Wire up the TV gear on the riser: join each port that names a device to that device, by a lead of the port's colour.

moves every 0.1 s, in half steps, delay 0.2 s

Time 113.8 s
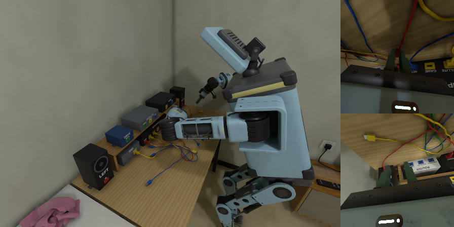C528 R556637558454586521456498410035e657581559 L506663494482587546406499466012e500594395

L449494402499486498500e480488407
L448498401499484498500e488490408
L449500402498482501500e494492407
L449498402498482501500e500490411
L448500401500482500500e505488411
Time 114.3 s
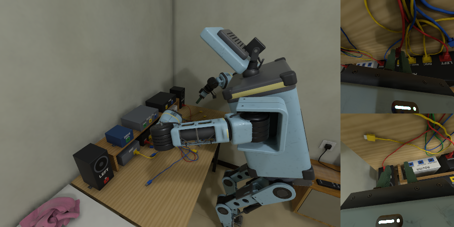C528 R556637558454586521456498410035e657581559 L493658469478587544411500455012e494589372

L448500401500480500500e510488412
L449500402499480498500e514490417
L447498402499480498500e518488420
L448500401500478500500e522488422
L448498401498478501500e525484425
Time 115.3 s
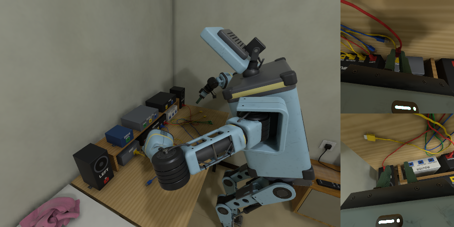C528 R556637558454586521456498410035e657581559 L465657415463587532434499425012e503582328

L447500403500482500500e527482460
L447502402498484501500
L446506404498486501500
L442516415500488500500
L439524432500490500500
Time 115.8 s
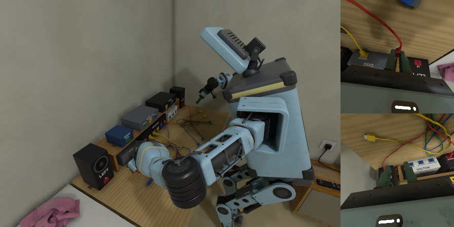C528 R556637558454586521456498410035e657581559 L451657388458588525448499415012e512579314

L440526465498492501500
L446524495
L462520508
L478512509
L491504504
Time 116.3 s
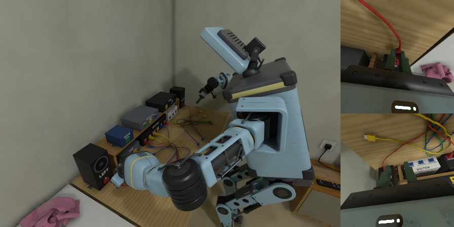C528 R556637558454586521456499410035e657581559 L435663374457588521455499411012e511581316

hold
hold
hold
hold
hold
L497502499
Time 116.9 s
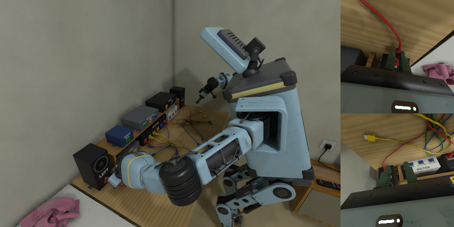C528 R556637558454586521456499410035e657581559 L432665375457588520455498411012e509582319

L493502499501500497500
L490502498
L489500496499498498500
L490500498
L491500500499500498500
L492500502
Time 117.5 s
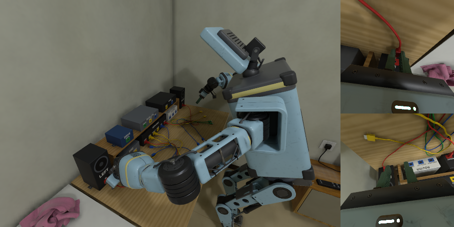C528 R556637558454586521456499410035e657581559 L431665375458588520455499411012e508583320

L491500504
L489500505e494496510
L489500505e494496510
L489500505e494498510
L486500507
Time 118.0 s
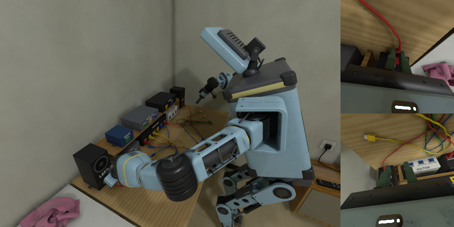C528 R556637558454586521456499410035e657581559 L428665375459589520455499411012e506583322

L482500509
L477502512
L473502513
L470502515
L477506512
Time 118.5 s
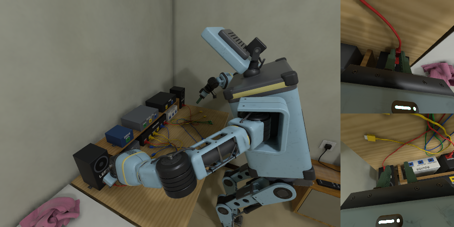C528 R557637558453586521456498410035e657581559 L428665375460590519455499411012e505582324

L487502506
L486502507
L482502509
L479502511
L475502512
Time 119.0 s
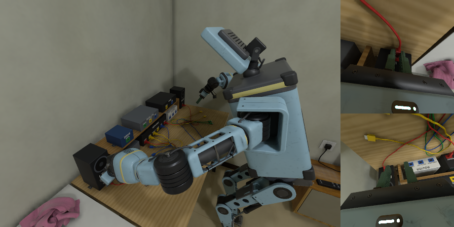C528 R557637558454586521456498410035e657581559 L424665377459589520455499411012e504584327

L470502515
L475500512
L480500510
hold
hold
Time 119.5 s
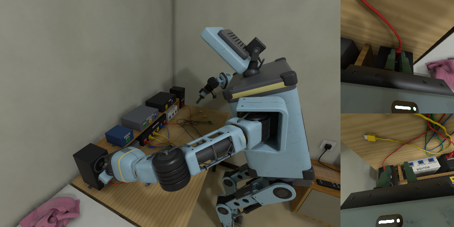C528 R557637558454586521456499410035e657581559 L422665379460590519455500411012e502584330

hold
L487500506
L493500504
L498500501
L502500499
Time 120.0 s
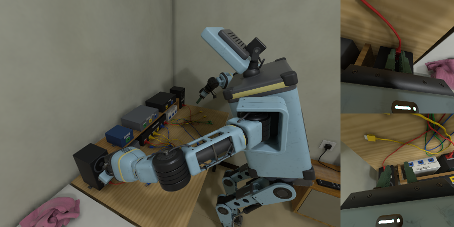C528 R557637558454586521456498410035e657581559 L422665379460590519455499411012e502584330

hold
hold
hold
hold
R499502485500496500494 L502500499500500500516
R497502468500488500500 L504498498
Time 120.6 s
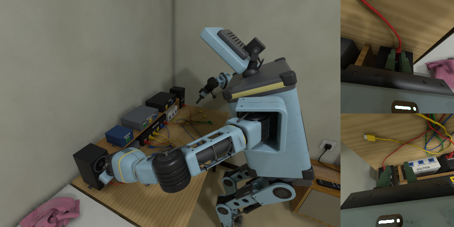C528 R556637558454586521456499410035e657581559 L422665379459589520455499411012e503584329

R495506440499474498500 L509490496
R490508413499460498500 L516476492
R488510394500444500500 L535458489
R489510389500434500500 L554444487
R489510389500428500500 L572440489503500501500
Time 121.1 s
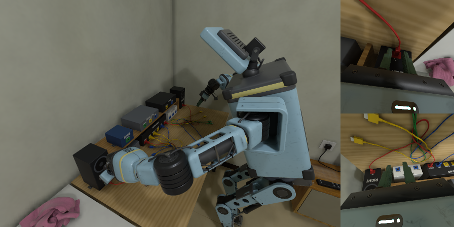C528 R555638543450586510479499402029e656583560 L425662377459589520455499410028e504583326

R489510394500426500500 L584446494
R489510398500426500500 L591454499501500502500
R490508404500426500500 L595460502501500502500
R490508404499424498500e436544496 L594464505501502502500
R491508406499424498500 L588468506501502502500
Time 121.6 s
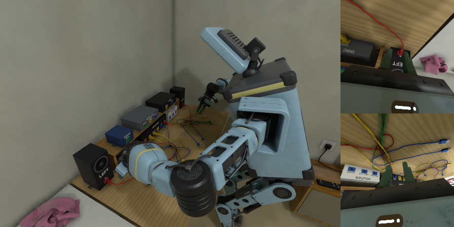C528 R552641514455586477545500411029e648593559 L446647376457588521456499410028e516576309

R489508407500424500500 L572474506
R490508404500426500500 L558482505
R489508402500426500500 L538488504
R490508400500426500500 L521494503500500500500
R490512400500430500500 L509498500
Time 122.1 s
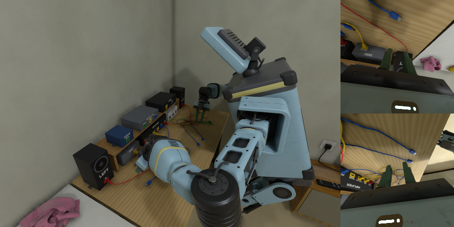C528 R550643488481586453592500462029e627606556 L466639377456587521455499411028e527574300

R490516400500434500500
R492530408500442500500
R493544423500450500500
R496552451500464500500
R499552476498478501500
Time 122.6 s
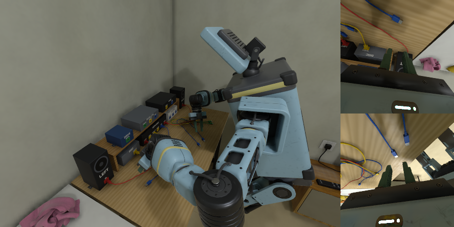C528 R547649461512586451597500523029e598616542 L468638377455587521455499411028e528574299

R501540493498488501500
R502526499
R500512500
hold
hold
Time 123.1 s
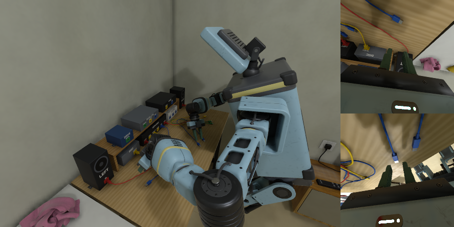C528 R547659456519586453592500538029e593621535 L468638377455587521455499411028e528574299

R501508497
R502518495500502500500
R501526493
R502528495501502502500
R501526497
R499520498
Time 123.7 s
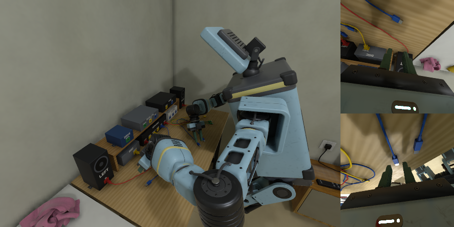C528 R547663455519586452593501537029e593623534 L468638377455587521455499411028e528574299

R500514500
hold
R500502500
R500500500500500500471
hold
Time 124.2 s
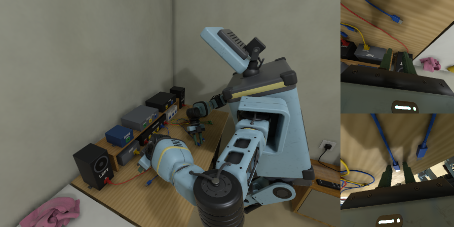C528 R547667455517586453593501536029e595624533 L468638377455587521455499411028e528574299

R500500500
hold
hold
hold
R500486500
R499470507500502500500
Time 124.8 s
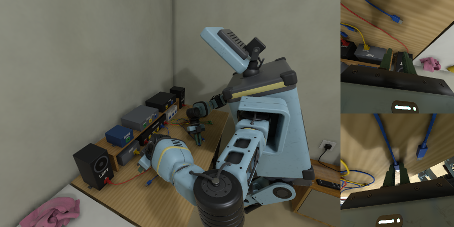C528 R547667455517586453593501536013e595624533 L468638377455587521455499411028e528574299

R495456534500514500500e512474532
R491450563499530498500
R488460589499548498500
R488480602500560500500
R486492607500570500500
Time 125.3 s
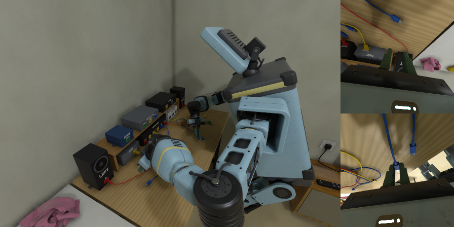C528 R546658464510586450598501521013e598620539 L467638377455587521455499411028e528574299

R486496607500576500500
R485498604500578500500
R486498598500578500500
R487498596502578499500
R487498596502578499500
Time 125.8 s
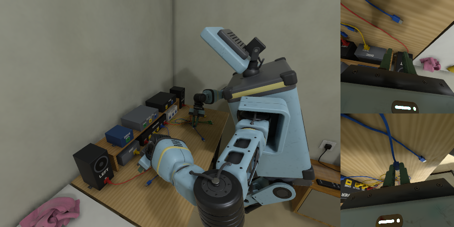C528 R542656493477586455589500454013e622613552 L468638377455587521455499411028e528574299

R486498594500578500500
R487500596500578500500
R486500598500578500500
R484500602500578500500
R479504606502578499500
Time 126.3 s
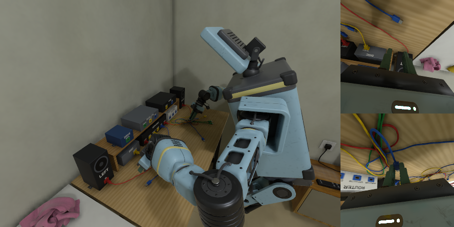C528 R538655519453586481535499406013e636608555 L468638377455587521455499411028e528574299

R474508609502576499500
R467516604500568500500e467520492
R457522593500556500500e454522489
R453526568503536501500
R455526545503518501500 L500500500
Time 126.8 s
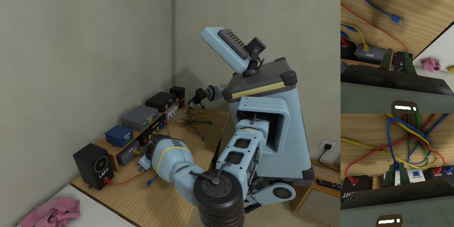C528 R531658548453587514468498405013e634610554 L468639377455587521455499411028e528574299

R465520524500508500500
R477512512
hold
hold
R500500500
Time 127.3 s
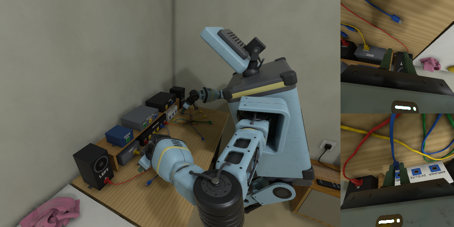C528 R522663557455587521456499410013e624615551 L468638377455587521455499411028e528574299

hold
R498500501
R491500504
R487500509
R485500510
R486498512501498502500
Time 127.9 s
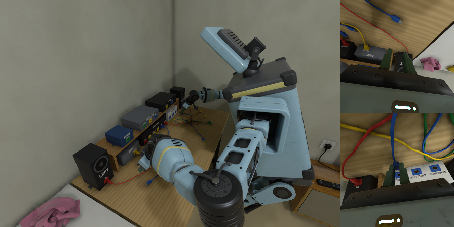C528 R521663558455587521456499410013e623615551 L468638377455587521455499411028e528574299

R487498509
R488500508
R488500508
R488500508
R489500505
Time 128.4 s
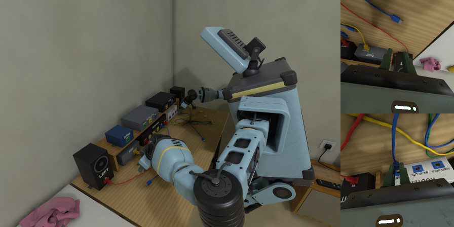C528 R517663560454586521457499410013e620615550 L468638377455587521455499411028e528574299

R491500504
R491500504
R491500504
R491500504
R489498505
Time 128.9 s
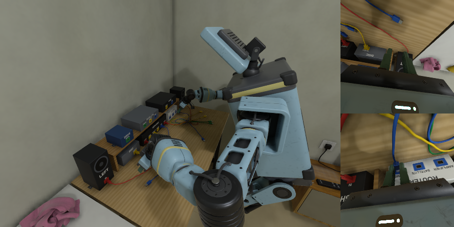C528 R514663562454586521457499410013e617615550 L468638377455587521455499411028e528574299

R487498504
R486498507
R487498506
R484498508502500504500
R482498509
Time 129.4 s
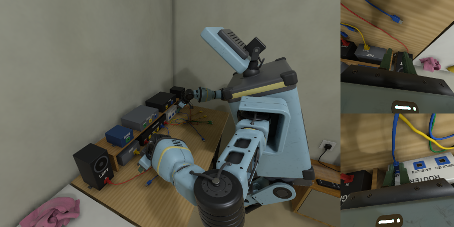C528 R513663563455587521456499410013e614615549 L468638377455587521455499411028e528574299

R480498510
hold
hold
hold
R489498505
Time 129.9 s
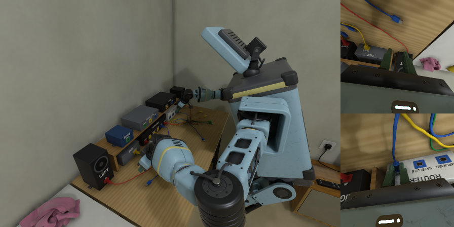C528 R511663564455587521456499410013e613616549 L468638377455587521455499411028e528574299

R495498503
R498498501
R501498497
R501498497
hold
hold
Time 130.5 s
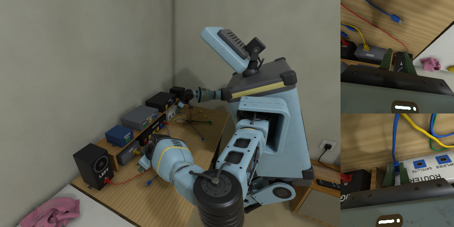C528 R511663564454586521456499410013e614616549 L467638377455587521455499411028e528574299

R501498497500500500516
hold
hold
hold
R506494499
R513484496
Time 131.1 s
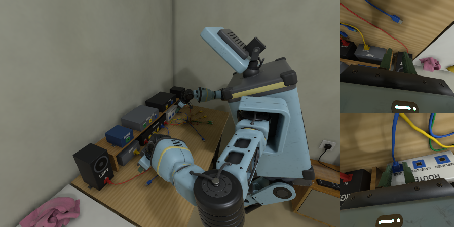C528 R512663563454586522456499410029e614616549 L468638377455587521455499411028e528574299

R530468492500506500500
R554452491500518500500
R570450497500536500500e548480521
R576464505500560500500
R574480510499574498506
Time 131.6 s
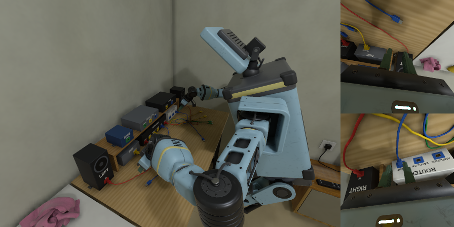C528 R520655562456586526448499415029e620614551 L468638377455587521455499411028e528574299

R569492513497578499500
R563496515500580500500
R562500516500580500500
R559500515500580500500
R559500515499580498500e481514489
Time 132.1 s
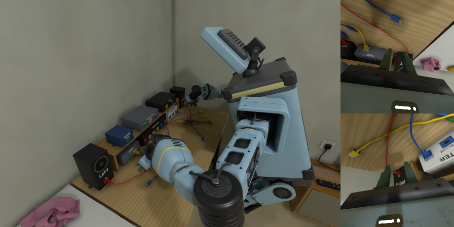C528 R539651565482587546406498467035e625615551 L468638377455587521455499411028e528574299

R559502515499578498500e482510491
R556502514499576498500e491476513
R561504514499574498500e503438537
R568506520502574499500e513430540
R564518517500568500500e516450528
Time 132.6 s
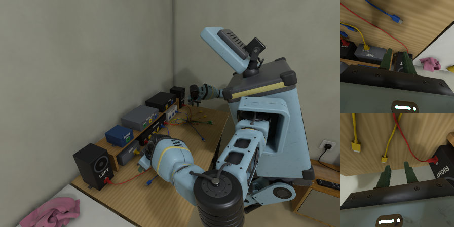C528 R555651569518587545408499539035e621616550 L468638377455587521455499411028e528574299

R551530513500554500500e514472515
R533534508500538500500e509492504
R517530503500518500500
R504520500
R500510500
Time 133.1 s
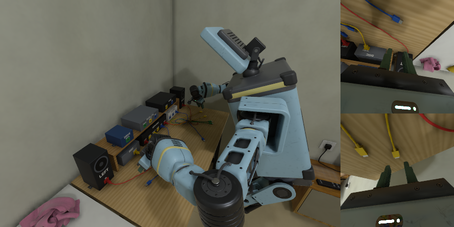C528 R569658573538587531438500578035e625605557 L468638377455587521455499411028e528574299

hold
hold
hold
R499508503500496500500
R499520503500494500500
R499528503500492500500
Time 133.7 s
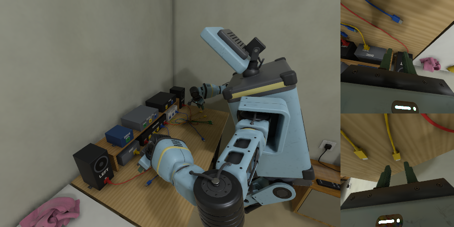C528 R569660572538587531438500578035e625606556 L468638377455587521455499411028e528574299

R500530504500490500500
R501526502
R501520502
R500514500
R500508500
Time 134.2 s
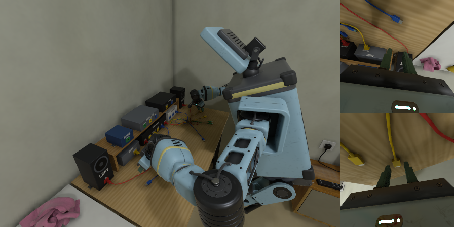C528 R569666573536587533433500574035e625608555 L468638377455587521455499411028e528574299

hold
hold
R500500500500498500465
hold
hold
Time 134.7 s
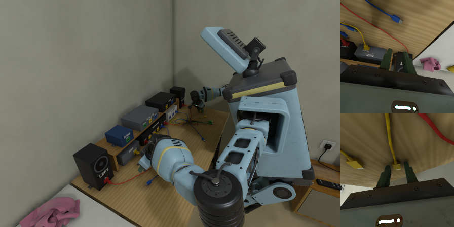C528 R569668573536587533433500574035e625608555 L468638377455587521455499411028e528574299

hold
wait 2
R499486498
R496470493
R481456476500492500500
R464450455500482500500
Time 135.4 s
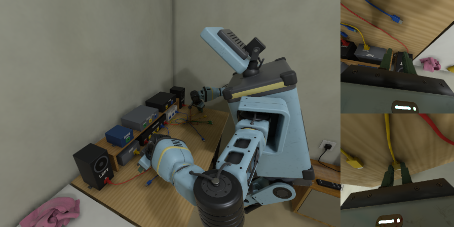C528 R569667573536587533432500573019e626608555 L468638377455587521455499411028e528574299

R446462433500470500500e462490501
R438480419500462500500e450488498
R434492417500456500500e444488495
R433496415500452500500e440484492
R432498413500446500500e439486490
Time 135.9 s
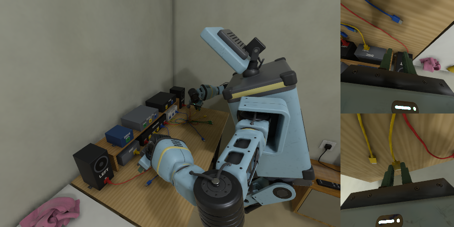C528 R558657559528587540418499558019e618606555 L468638377455587521455499411028e528574299

R432498413500442500500e443496484
R431498411500440500500e445504478
R429496412500438500500e445504476
R429498410500436500500e447502475
R428498409501434502500e448498472
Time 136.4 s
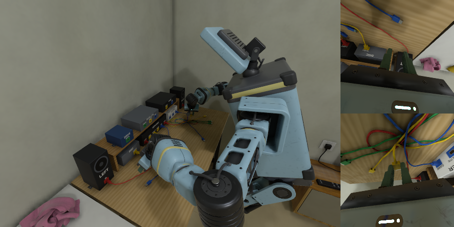C528 R540656535504587550400499509019e602604551 L468638377455587521455499411028e528574299

R430496410499436503500e453496472
R430498410498436501500e452496470
R428500409500438500500e450494467
R426498410501442502500e448494463
R425500412500446500500e454504458
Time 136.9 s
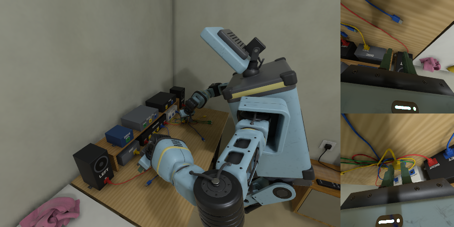C528 R521656511474586543413499450019e588603544 L468638377455587521455499411028e528574299

R425508417500450500500e457508454
R420516433498458501500e458504456
R418524452498466501500e462502459
R430526481498480501500e472502467
R445522503499490503500e484500477
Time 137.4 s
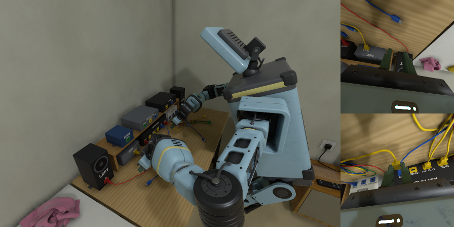C528 R500657488456586526447499415019e574604532 L468638377455587521455499411028e528574299

R463518512
R480512510
R492506506500500500500
hold
hold
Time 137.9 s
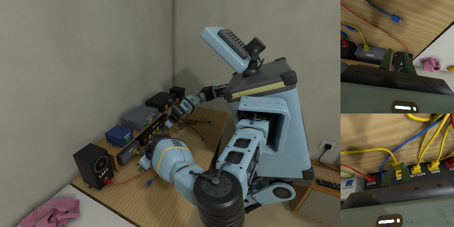C528 R487663486453585521456498410019e570604526 L468638377455587521455499411028e528574299

hold
R493500504
R484500508
R481500507
R484502508
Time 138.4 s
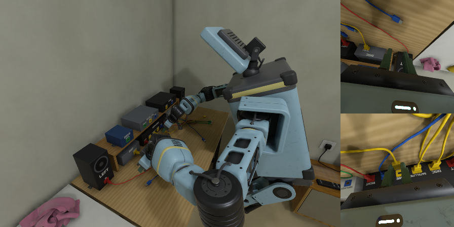C528 R485663487453585521456498410019e570604526 L468638377455587521455499411028e528574299

R486502507
R486500507
R487500504
R489500505
R491500504
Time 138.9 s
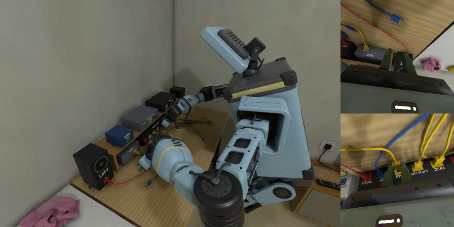C528 R481663489453585522456498410019e568604524 L468638377455587521455499411028e528574299

R491500504
R491500504
R491500504
R489498505
R489498505
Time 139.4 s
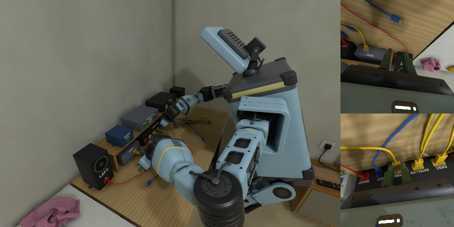C528 R479663491453586521456498410019e567603522 L468638377455587521455499411028e528574299

R486498507
R484498508
R482498509
R481498512
R483498511
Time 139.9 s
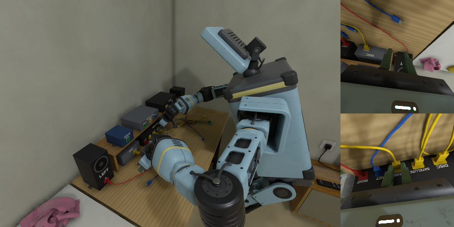C528 R477663491454586521456498410019e566603521 L468638377455587521455499411028e528574299

R479500512502500504500
hold
hold
hold
hold
R485500510
